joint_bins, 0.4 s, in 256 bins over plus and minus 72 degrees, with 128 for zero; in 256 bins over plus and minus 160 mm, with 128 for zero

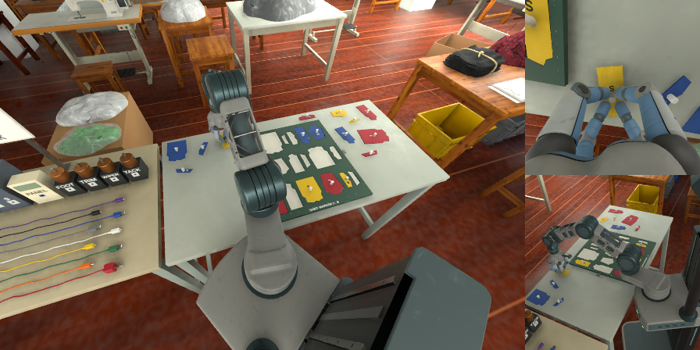R joints 39 -13 49 75 0 56 -52, 622 -309 27, 0 0 -100, 90 44 0, 18, tips 0 -17 158, 18 0 157, 0 19 157, -18 0 157. Torso joints 579. Base. Head -48 54. Camera -11 108 722, 39 -44 -81, -74 -67 0

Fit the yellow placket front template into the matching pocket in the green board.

128 128 129 128 128 128 128 0 128 132 128 125 128 128 128 124 128 130 128 128 128 128 128 128 128 128
